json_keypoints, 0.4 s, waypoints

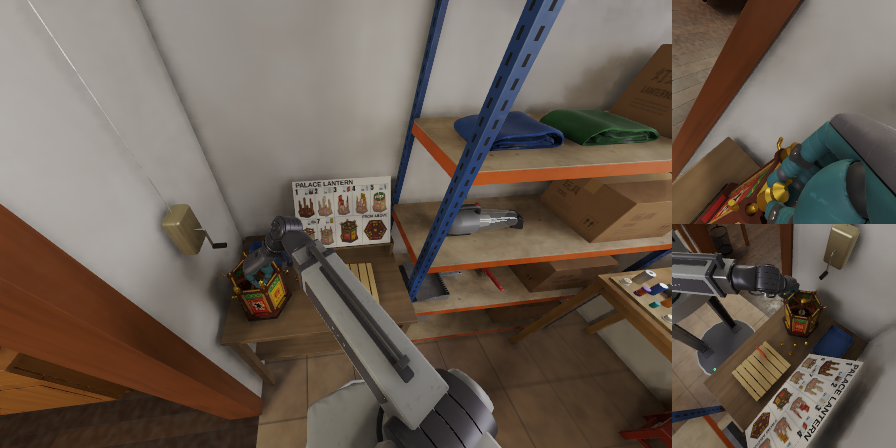R 444 376 239, 0 1 -100, -18 98 0, 4, tips 15 40 121, 24 63 123, 6 56 121, -8 29 65, -17 31 56. Base. Camera 35 166 880, 71 -5 -70, -7 -100 0
{"arm": {"points": [443.5, 375.5, 359.3, 446.1, 364.3, 239.2, 441.8, 388.0, 239.3], "thumb": [14.7, 40.0, 120.7], "index": [23.9, 62.6, 122.8], "middle": [6.2, 55.5, 120.8], "ring": [-7.9, 28.6, 64.6], "little": [-16.6, 31.3, 56.0]}, "base": [0.0, 0.0, 0.000]}

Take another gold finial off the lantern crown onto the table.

{"arm": {"points": [482.0, 336.3, 358.1, 500.8, 339.9, 239.2, 496.6, 359.3, 240.8], "thumb": [17.7, 52.9, 115.6], "index": [22.1, 50.1, 119.8], "middle": [6.2, 54.0, 120.3], "ring": [-8.0, 28.6, 63.2], "little": [-16.1, 31.5, 56.7]}, "base": [0.0, -0.1, 0.000]}
